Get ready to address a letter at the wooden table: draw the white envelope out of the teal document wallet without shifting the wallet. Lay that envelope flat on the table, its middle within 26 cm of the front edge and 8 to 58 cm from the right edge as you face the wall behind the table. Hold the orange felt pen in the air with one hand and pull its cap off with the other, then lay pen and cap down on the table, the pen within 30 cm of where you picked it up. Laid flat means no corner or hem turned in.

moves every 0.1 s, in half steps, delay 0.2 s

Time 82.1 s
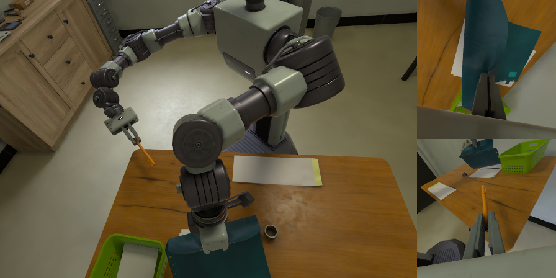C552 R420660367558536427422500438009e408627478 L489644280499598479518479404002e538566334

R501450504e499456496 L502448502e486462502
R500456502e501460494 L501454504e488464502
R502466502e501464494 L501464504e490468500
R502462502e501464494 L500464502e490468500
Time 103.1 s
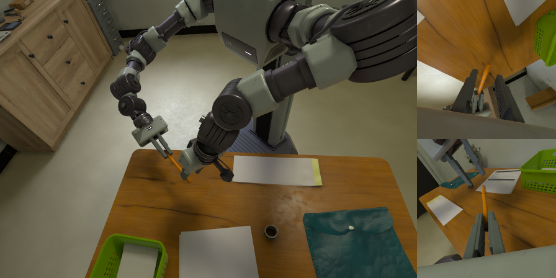C552 R454652346558534426422500438009e417623462 L470647329455589504426466442036e556550329

L483532505
L486522504
L494510503
L499502504
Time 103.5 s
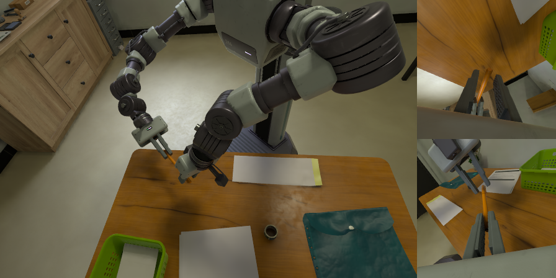C552 R454652346558534426422500438009e417623462 L466654329455589504426466442031e550553328

hold
L501498504500500500470
hold
hold
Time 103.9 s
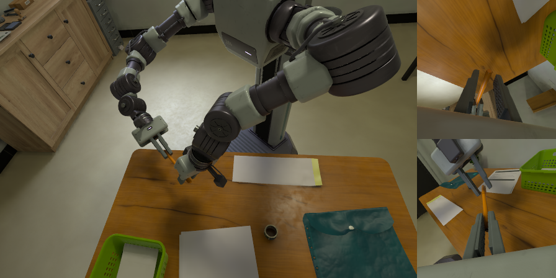C552 R454652346558534426422500438009e417623462 L465655329455589504426466442031e549554327

hold
hold
hold
R500498502500502500500
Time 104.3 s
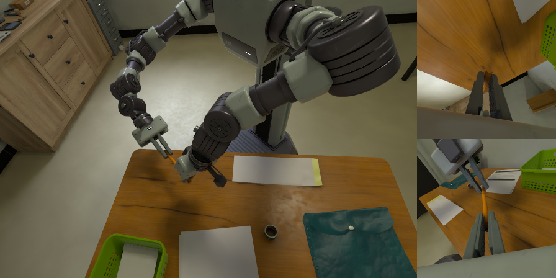C552 R454652346558534426422500438009e417623462 L465655329455589504426466442012e549554327

hold
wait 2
L504496499
L507496495
L511498490
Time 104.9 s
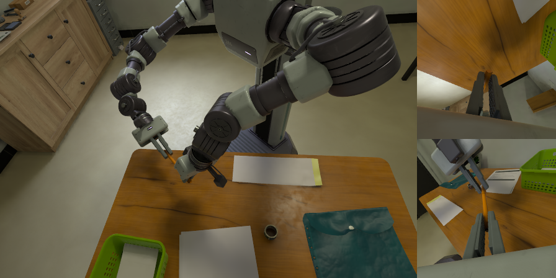C552 R454652346558534426422500438009e417623463 L465655329455589504426466442012e549554327

L514498488
L516498485
L519498479
L526498472
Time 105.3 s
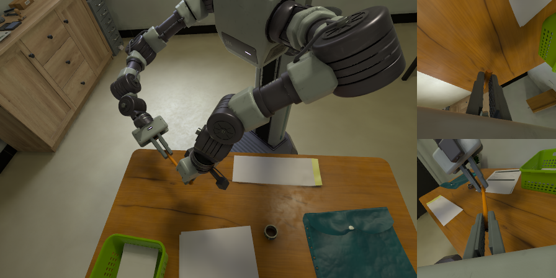C552 R454652346558534426422500438009e417623463 L467655327455589504426466442012e551555327

L529498467
L526498470
L517498481
L507496493
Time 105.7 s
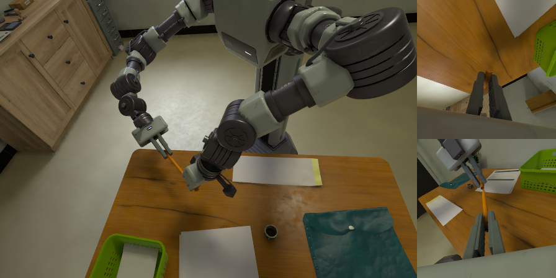C552 R454652346558534426421500439009e417623463 L471655321455589504426466442012e556556326

L502498500
hold
hold
hold
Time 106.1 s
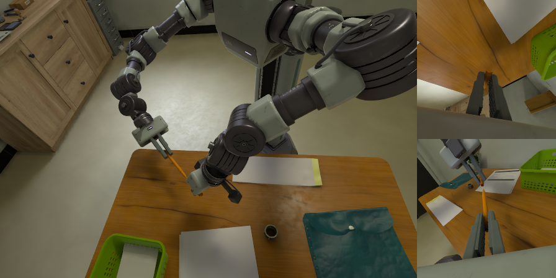C552 R454652346558534426421500438009e417623463 L474655318455589504426466442012e558556326

R500508502500500502500 L505504503502500498500
R498522502503500504500 L509510505505500493500
R496546501507500507500 L517524505510500486500
R496566499509500509500 L525534504513500482500
R496574499509500507500 L531546505519500477500
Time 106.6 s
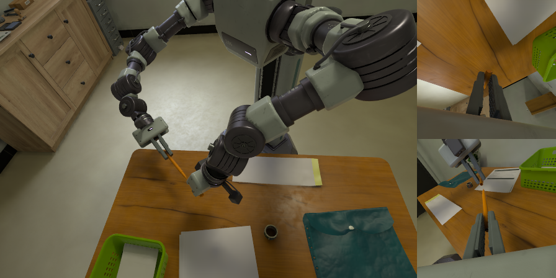C552 R454655346557536426421499438009e417623462 L475656319457590506426468441012e557556326

R498570500 L535554507520500475500
R498554502 L528560508515500479500
R499538504 L517562505508500489500
R501524504 L509552505503500495500
